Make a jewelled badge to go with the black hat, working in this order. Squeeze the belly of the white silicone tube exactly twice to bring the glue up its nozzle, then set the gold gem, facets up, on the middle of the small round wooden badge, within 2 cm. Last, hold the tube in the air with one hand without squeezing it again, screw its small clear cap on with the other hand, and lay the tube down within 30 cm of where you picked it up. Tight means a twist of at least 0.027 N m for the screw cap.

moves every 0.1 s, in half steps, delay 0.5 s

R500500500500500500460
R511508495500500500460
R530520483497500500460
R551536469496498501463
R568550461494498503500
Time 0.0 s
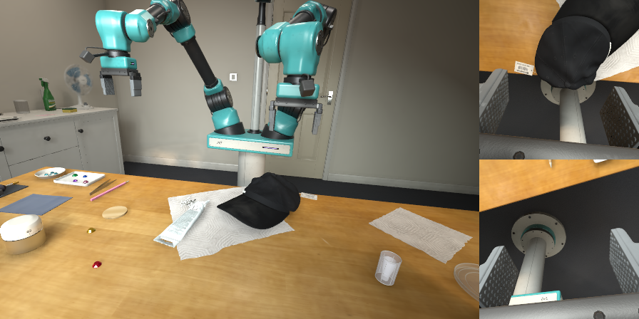C518 R404517445500600500403500525094 L535531393500600500403500525094

R576556459493498501500
R579556456493498501500
R578556454493498501500
R581556455494498500500
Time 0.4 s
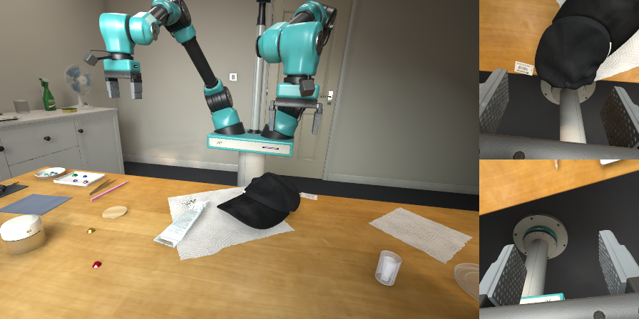C518 R409520442500600499403500525070 L535530393500600500403500525094

R579556456494498500500
R578556454493498501500
R579556456493498501500
R579556456493498501500
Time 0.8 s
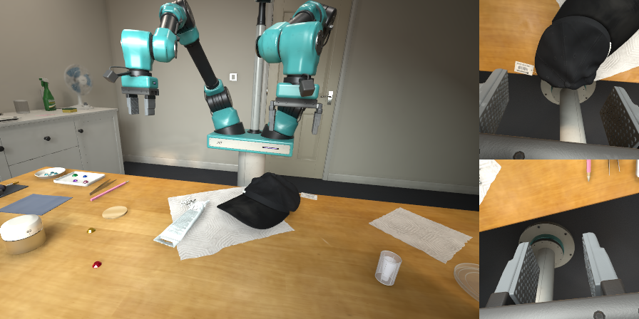C518 R428534432498600494403500523046 L534531393500600500403500525094

R579556456493498501500
R579556456493496501500
R576554456493498501500
R578556454493498501500
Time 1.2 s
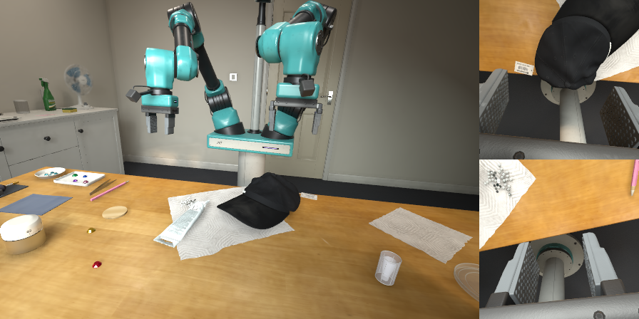C518 R443544423498599490402500521046 L534531393500600500403500525094

R572552457493498501500
R562544467494498500500
R545532475496498501500
R532520481
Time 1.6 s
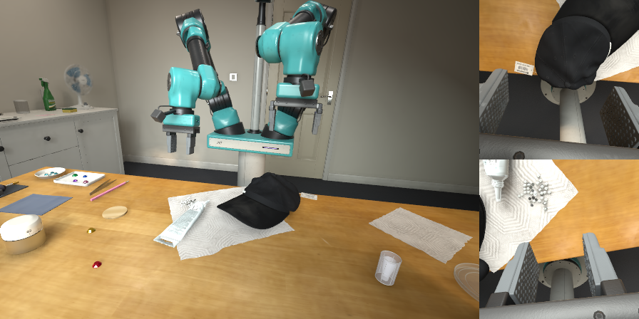C518 R462558412497599484402500520046 L534531393500600500403500525094

R519512491
R506504497499500499500
hold
hold
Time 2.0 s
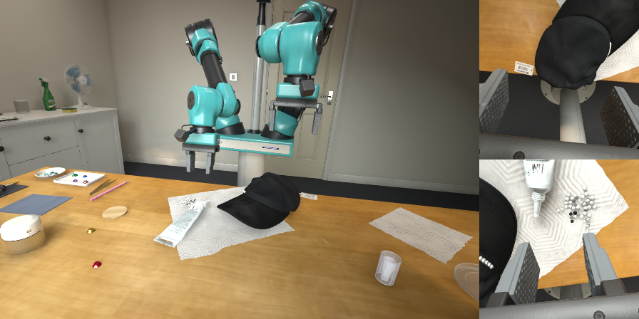C518 R475567405496598481402500518046 L534531393500600500403500525094

R499502496500500500460
R494506476500500500460
R486514453500500500460
R478522427500500500465
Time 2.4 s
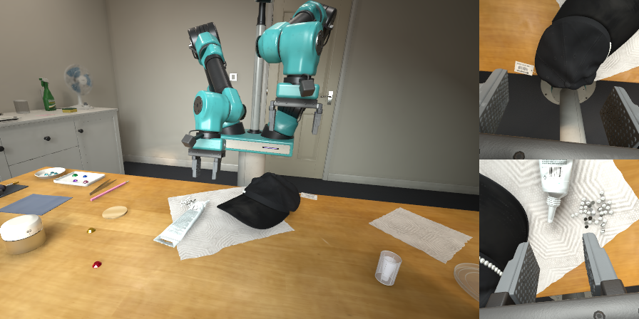C518 R478570403496598480402500518046 L534531393500600500403500525094

R475526411
R477524414
R480520426
R482520437
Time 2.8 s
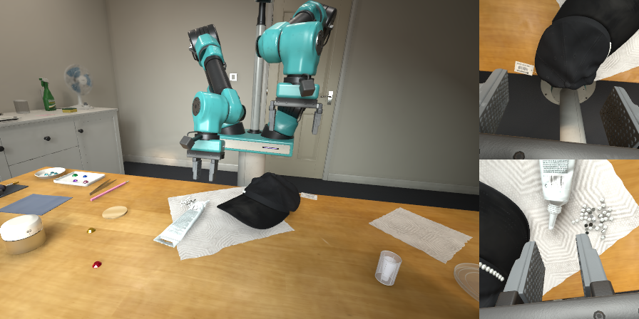C518 R477571398496598480402500518026 L535531393500600500403500525094

R489526459
R495530480
R497530491
R500532497
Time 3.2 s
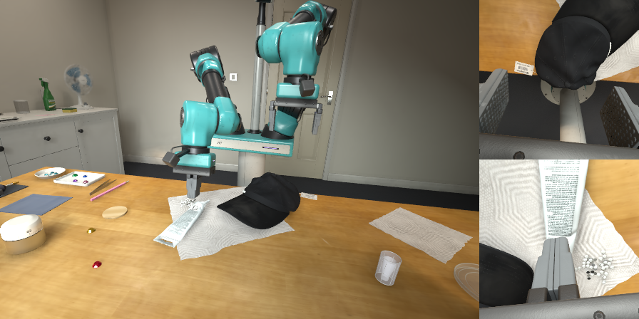C518 R472576380496598480402500518000 L534530393500600500403500525094

R500530500
R500528500
R500518500
hold
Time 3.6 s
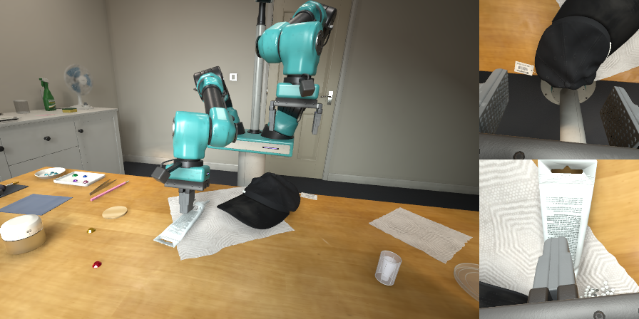C518 R470582374496598480402500518000 L534531393500600500403500525094

hold
R500502500
R500486500
R500476500
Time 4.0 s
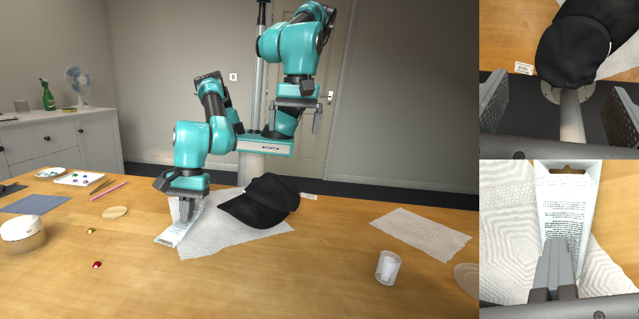C518 R470586374496598480402500518000 L535530393500600500403500525094

R500474500
hold
R500500500
R500516500
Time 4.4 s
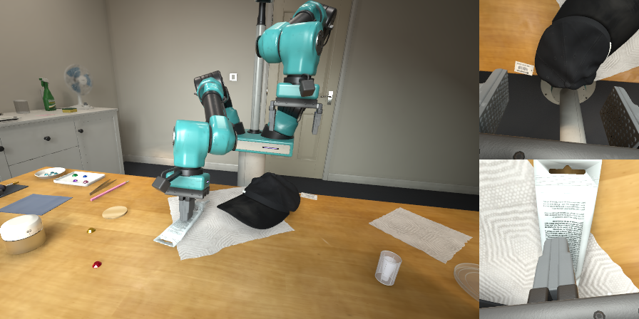C518 R470585374496598480402500518000 L534531393500600500403500525094

R499526499
R499528499
R500526500
R503518500
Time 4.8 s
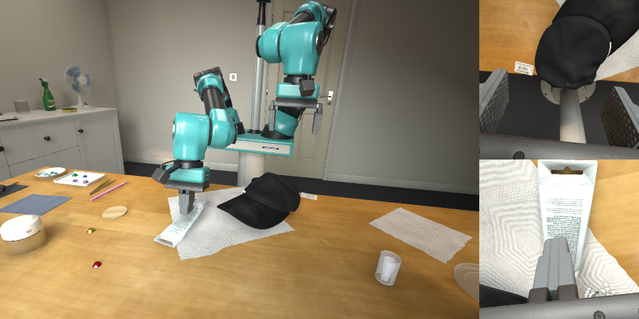C518 R470582374496598480402500518000 L534531393500600500403500525094

hold
hold
R500516500
hold
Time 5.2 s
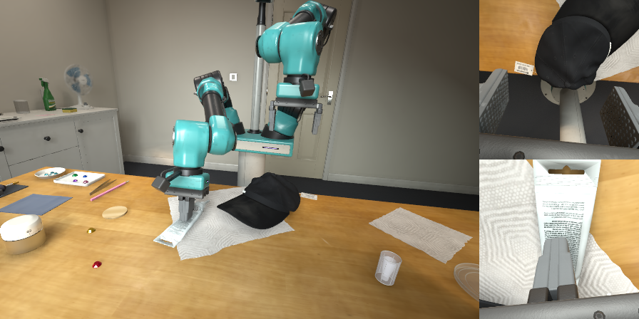C518 R470586374496598480402500518000 L534530394500600500403500525094

R496506498 L506508492500498500474
R487484498 L518520478497496500500
R469464496497500500500 L534536463493494501500
R446450493496502501500 L547548448490492501500
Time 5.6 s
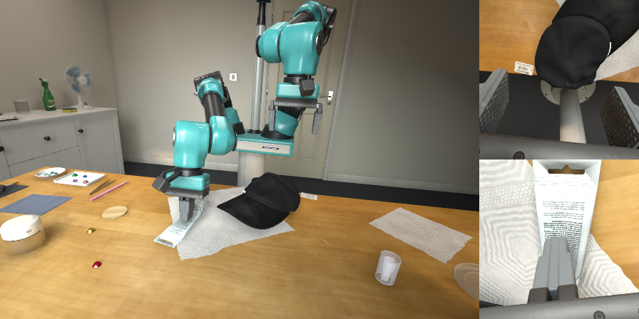C518 R470586374496598480402500518000 L534530393500600500403500525094

R427460492493502501500 L554556438490490501500
R413484491490502501500 L554558438490490501500
R401502491489504502500 L554558438490490501500
R401506488489504502500 L553556440490490501500
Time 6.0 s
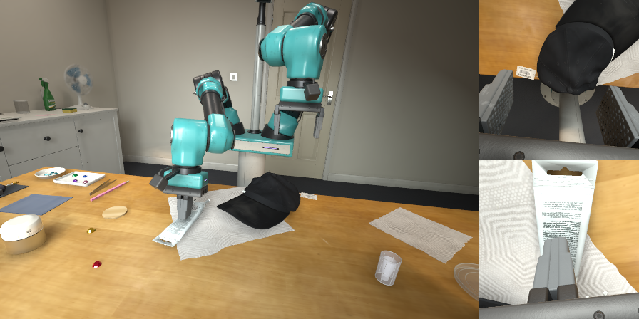C518 R467582374496598479402500518000 L538535389500600498403500522076

R399504488487504504500 L554558438490490501500
R399504488487506504500 L556558437489490500500
R408504490489504502500 L556558437487492501500
R422504490490504501500 L554558438489492502500
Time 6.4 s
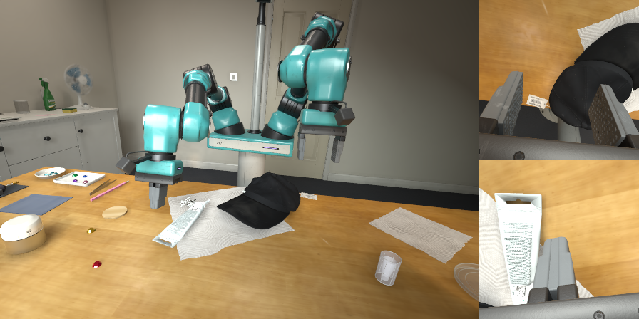C518 R451577372495596474402500520000 L549546377499600492401501516068

R441504492493502501500 L551554444490490501500
R458504496494502503500 L543544452492492500500
R473500498 L532534461493494501500
L522524474494496500500
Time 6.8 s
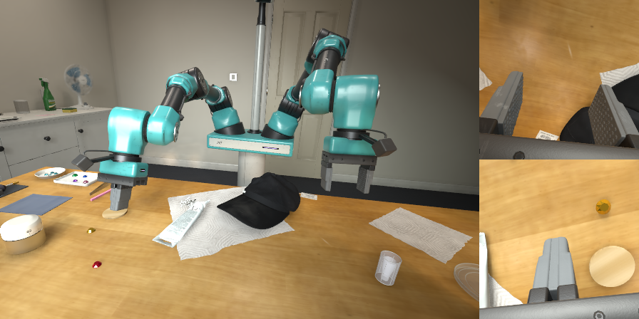C518 R427578370491593465403500523000 L562560362499599483400501508068

L513514485
L507504493
L501502499
hold
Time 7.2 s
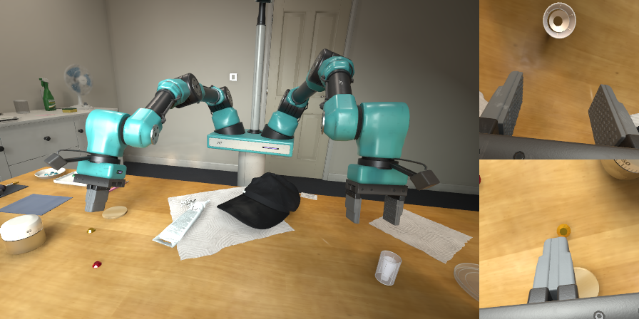C518 R417579369490592461403500525000 L571569352500597478400500502068

hold
R496510490494500500530 L498500483493500501479
R495522480489500502500 L497504465487500501500
R494534473484500504500 L496510446480500499500
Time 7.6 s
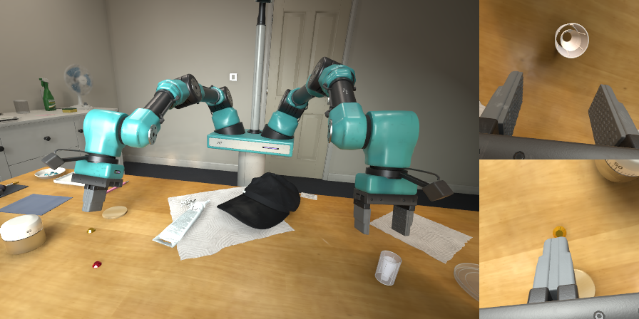C518 R416579369490591461403500525000 L573572349500597476400500501068

R494532470483500505500 L495510439476500501500
R495530480489500502500 L495514447480500499500
R497518491 L497518467489500500500
R497512497 L498524486494500500500
R501514499 L500526494
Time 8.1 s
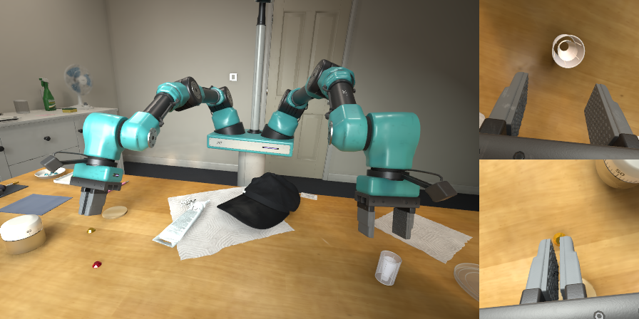C518 R416582366489589456403500525016 L573572344500595470400500501050

R500506500
L500508500
hold
L500500500
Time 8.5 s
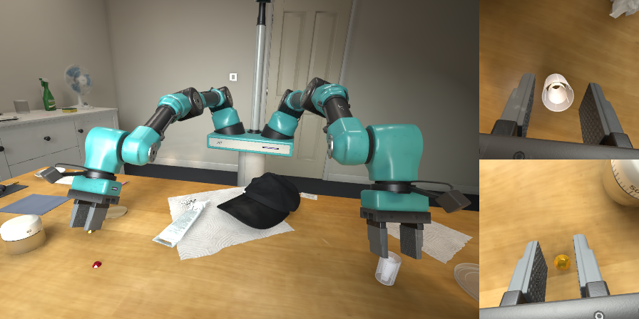C518 R415587362487586450403500525030 L572576334500591459400500501047

hold
hold
R500504500500500500497 L500500500500500500497
hold
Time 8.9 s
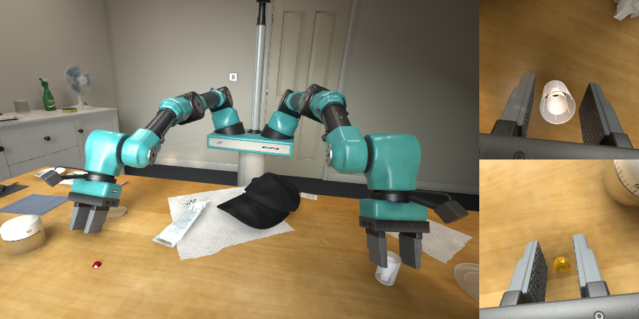C518 R415588362487586450403500525030 L572578334500591458400500501047

R500504500500500500497 L500500500500500500497
R501504501500500500497
R501504501500500500497 L500500500500500500497
R500504500500500500497
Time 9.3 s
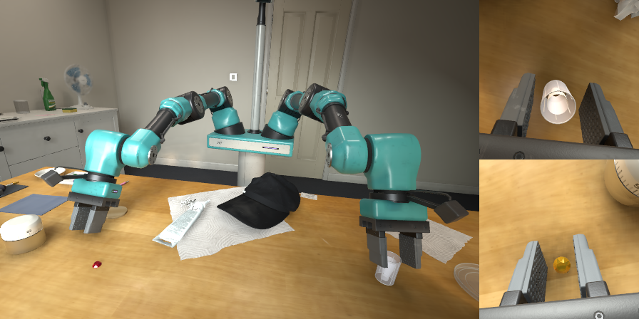C518 R415588362487586450403500525030 L572578334500591458400500501046

R500504500500500500497 L500502500500500500497
R500504500500500500497
R500504500500500500497 L500500500500500500497
R500504500500500500497
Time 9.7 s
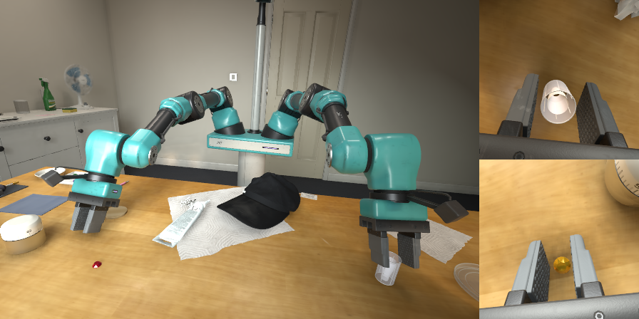C518 R415588362487586450403500525023 L572578334500591458400500501038

R500504500500500500497 L499500499500500500497
hold
R500504500500500500497
hold
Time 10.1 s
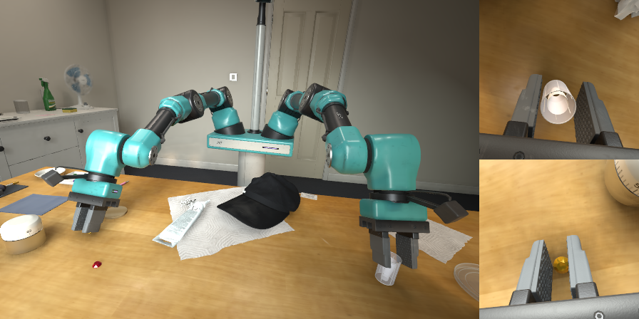C518 R415588362487586450403500525019 L572579334500591458400500501035

hold
hold
R500484503 L500482500
R500468508 L500464500
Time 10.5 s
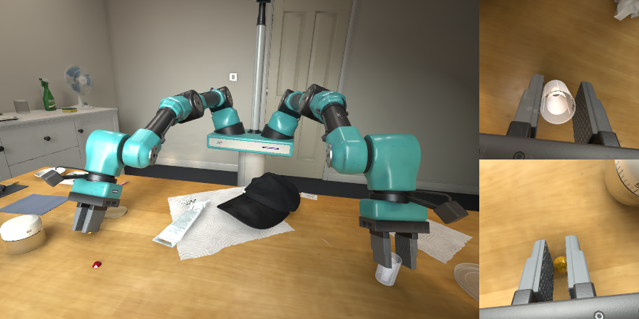C518 R415588362487586450403500525016 L572579334500591458400500501032

R502468520 L498458504499500501500
R506488533 L496468504
R506492538 L496468504500500503500
R506496538 L494472505
R508496550500502500500 L488474511501502504500
R509498565 L477484519503502509500
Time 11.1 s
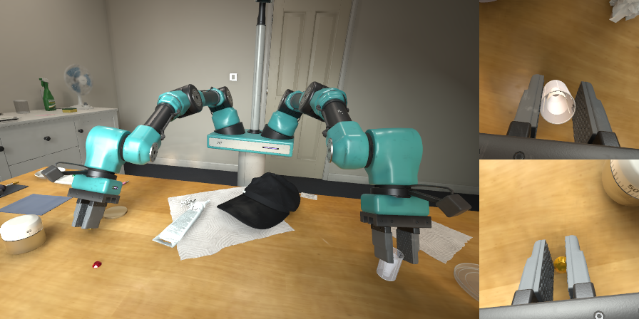C518 R415585363487586450403500525016 L572575334500591458400500501032

R511504561 L474490525502502511500
R509514536 L478494520501500510500
R504520513 L485496514500500506500
R500522503 L493498507
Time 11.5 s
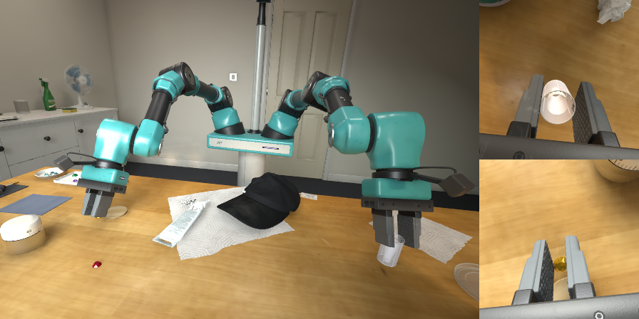C518 R417583372487585450403500525016 L571567335498591458400498501032

R500518500
L500502500
hold
hold
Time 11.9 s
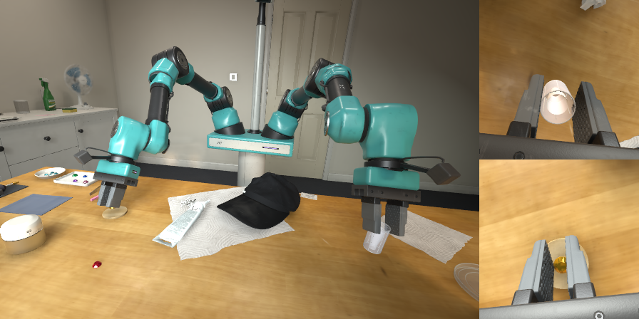C518 R419584382487586450403500525016 L566565339492591459400492502032

hold
R500500500500500500528
hold
hold
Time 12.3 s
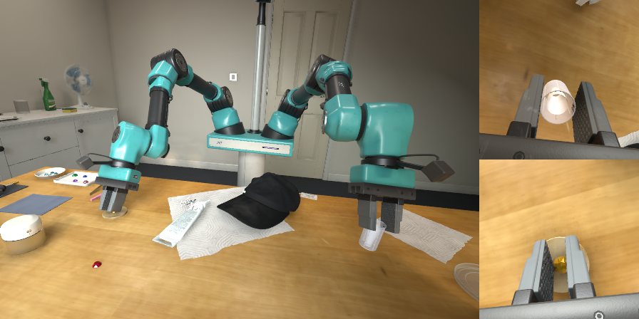C518 R419587382487586450403500525016 L565565340491591459400491502032

hold
hold
hold
R501488501 L491496508501500504500
R503464503 L475490523501502513500
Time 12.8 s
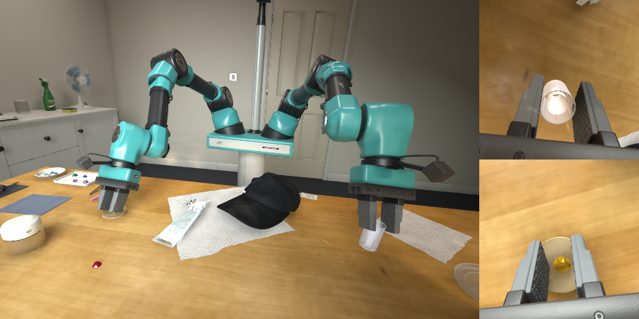C518 R419587382487586450403500525035 L565565340491591459400491502032

R508450509502498496500 L458482537502504520500
R519456515506496486500 L448478546505504526500
R528462518506494480500 L443476550505504528500
R538468520506492478500 L445476552503504530500
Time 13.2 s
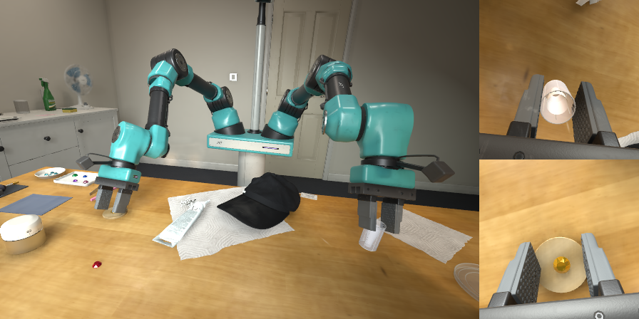C518 R419586382487586450403500525044 L565565341490591459401490502032

R536476521508492476500 L447476549503504527500
R542476521509492472500 L442476552505504528500
R546472523510490469500 L436472557505506531500
R550468527510490466500 L430468563505506534500
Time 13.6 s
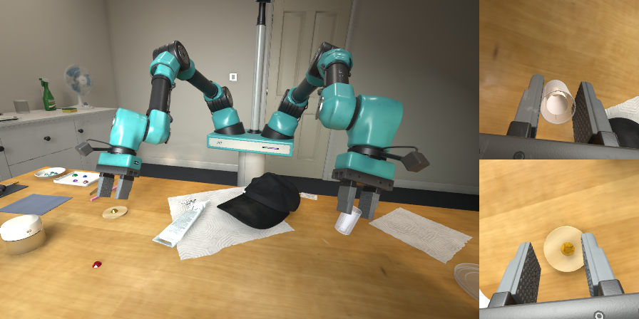C518 R421577384494587452403506523044 L555561349475589461403475504032

R551466529510490464500 L427466565504506537500
R550468527510488464500 L427468565504506537500
R550466527510488466500 L428468567506506536500
R549466529510488466500 L428466567507508537500
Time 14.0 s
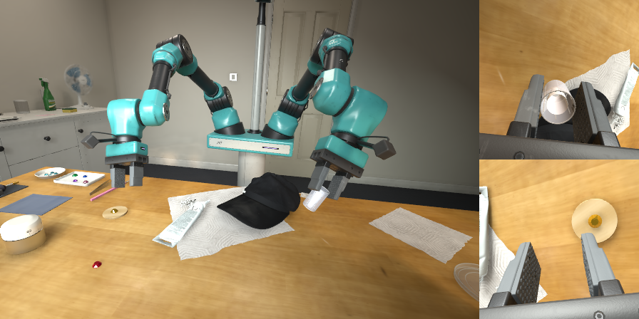C518 R431571390516589457405526518044 L541555362453581465413452506032

R544468527508490465500 L428466567506508538500
R540470525505492465500 L427466565504506537500
R537470522501494463500 L429466564504506537500
R536472521497494462500 L430464566504506537500
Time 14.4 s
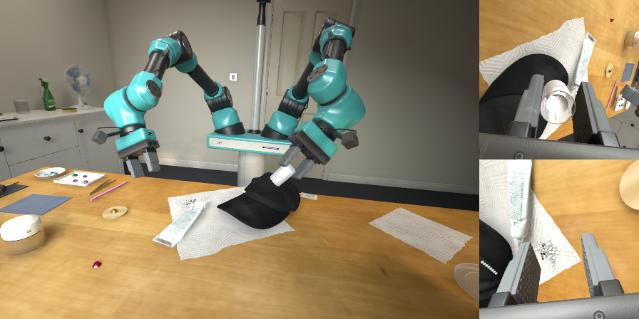C518 R441564395539585464412546513044 L527549375434568468426433507032

R535474520496496463500 L430464566504506537500
R532472519497496465500 L433468563504508537500
R532472519498496463500 L443472553505506531500
R532474519497496462500 L458478540503504524500
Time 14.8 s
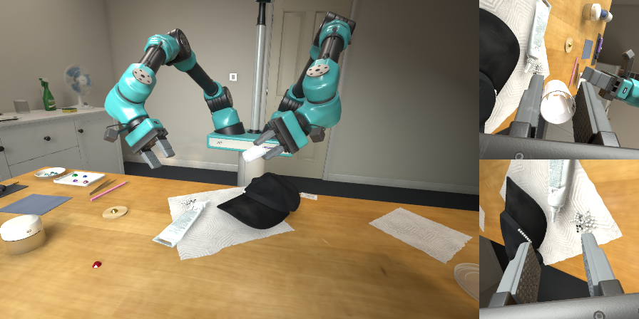C518 R452556401564571471428569510044 L510541391415546475451413507032

R532474519496496463500 L469484532501504518500
R532474519496496463500 L481492521500504511500
R532472519496496463500 L491496508
R532472519496496463500 L496500501501500501500
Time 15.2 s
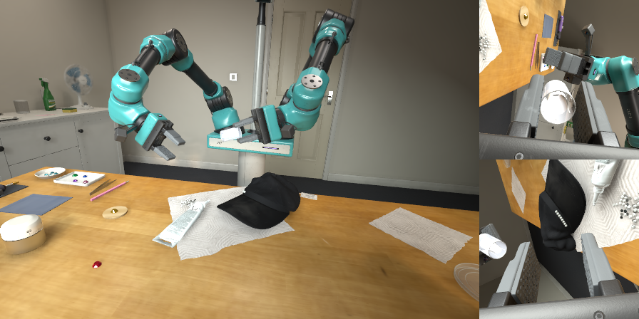C518 R460550405582550471450586505044 L496534404405525479474404505032

R529472519496496463500
R529472519496496463500 L500500500
R529472519497496465500
R526474516497496467500
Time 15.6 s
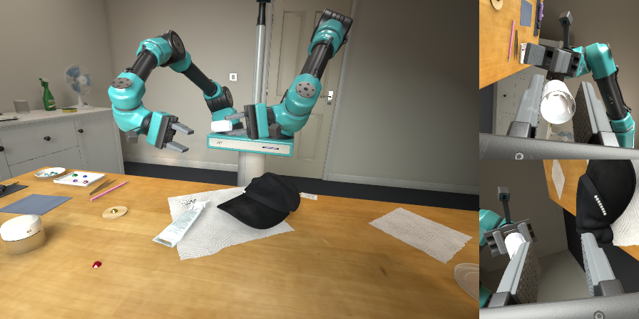C518 R467544409593524472475597501044 L491531409403516481483402505032

R521480513497496473500
R512486510496498481500
R505494506
hold
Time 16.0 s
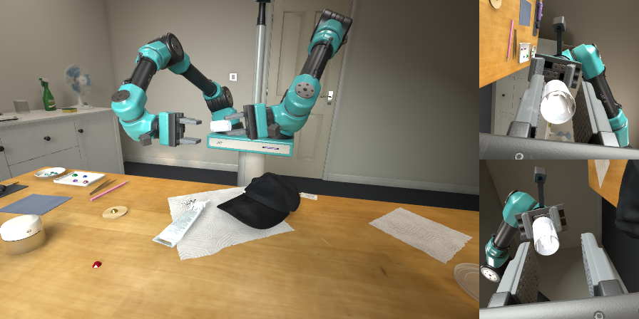C518 R474537413596497474502600498044 L491531409403516481483402504032

hold
R511502495
R524502491
R533502488
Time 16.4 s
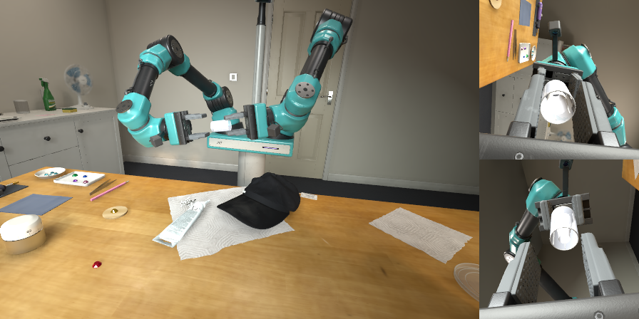C518 R477534415595483475517598495044 L491531409403516481483402504032

R536500488
R537498490
R533496491
R526496492
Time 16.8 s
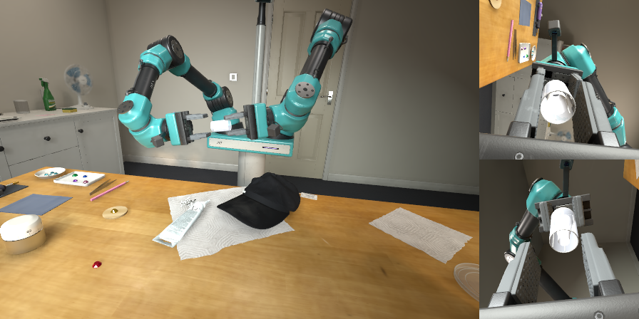C518 R479534415595483476517599495044 L491531409403516481483402504032

R520496495500498500500
hold
hold
hold
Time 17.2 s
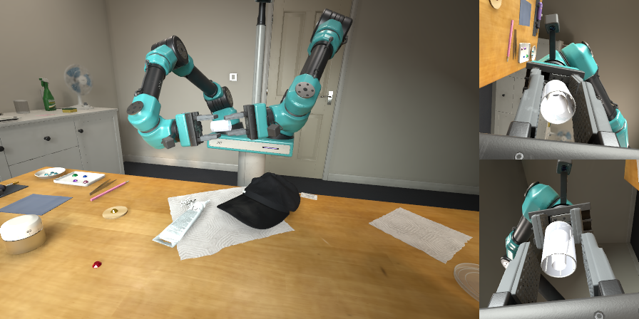C518 R487534412595483476517599495044 L491531409403516481483402504032

R500500500
R500500500500500500497
hold
R500500500500500500497
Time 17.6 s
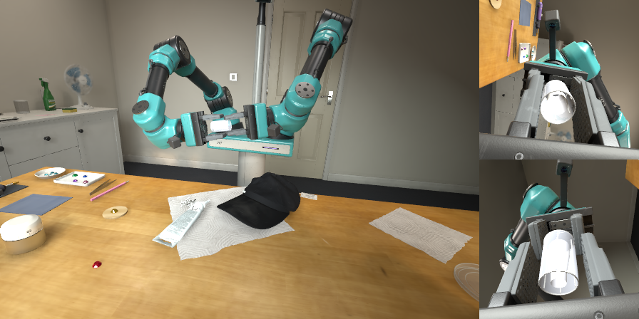C518 R490533411596483476517599496044 L491531409403516481483402504032

hold
R500500500500500500497
hold
R500500500500500500497
hold
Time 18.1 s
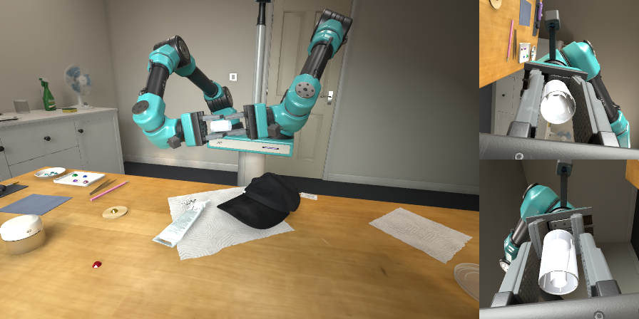C518 R490533411596483476517599496039 L491531409403516481483402504032

R500500500500500500497
hold
R500500500500500500497
hold
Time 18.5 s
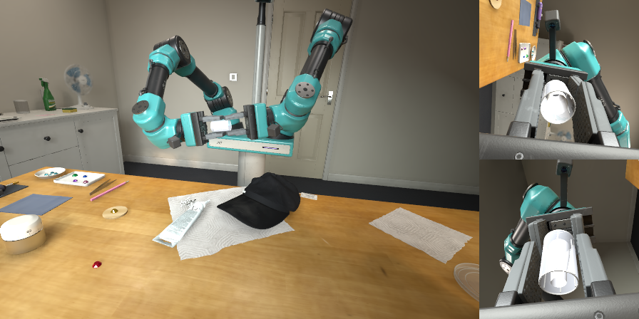C518 R490533411596483476517599496033 L491531409403516481483402504032

R500500500500500500497
hold
R500500500500500500497
hold
hold
L500500500500500500526
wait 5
R489504502 L507500499
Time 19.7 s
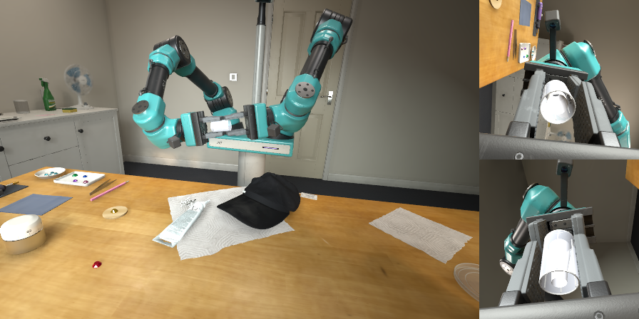C518 R490533411596483476517599496031 L491531409403516481483402504037

R466508507 L519500494499502496500
R441506516503504503500 L514510492498504486500
R427500527507510507500 L499524493497506476500
R421494533509518513500 L486534494495508469500
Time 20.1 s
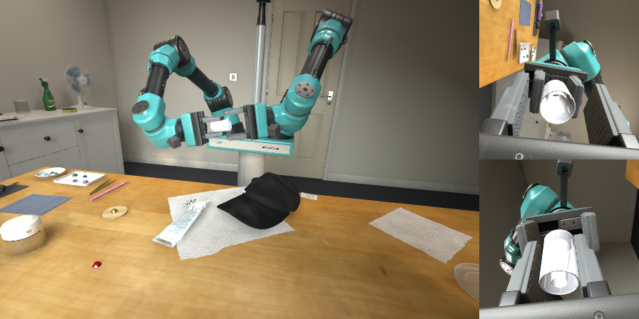C518 R490533411596483476517599496031 L491531409403516481483402504058

R421490536514522517500 L482536492495508466500
R422488537516524520500 L482534492495506466500
R424486538516524520500 L485534492495506466500
R422486540515524522500 L485534492494508464500
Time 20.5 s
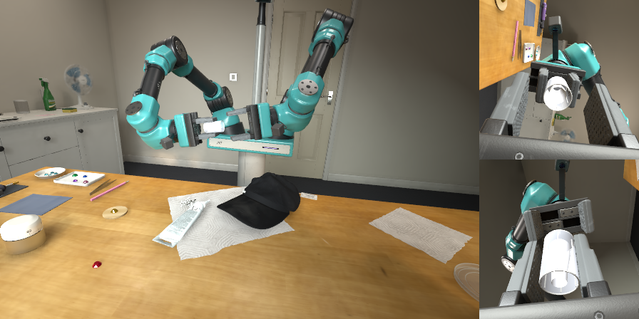C518 R481534414595485474515599497031 L494533408404523483476403506058

R422486540515524522500 L485534492494508464500
R428488537515522519500 L485536492495506466500
R440490529512518516500 L485534492495506466500
R453492522509514513500 L485534492495508466500
